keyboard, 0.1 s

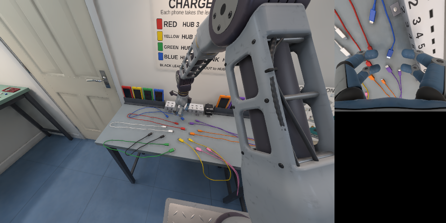R 94 502 545, 3 100 5, 55 -5 83, 46, tips 19 -31 131, 18 31 131, -18 31 131, -18 -31 131. Base. Head 9 42. Camera 1415, 0 67 74, 100 0 0

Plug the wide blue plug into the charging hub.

> f2 w3 e6 x1
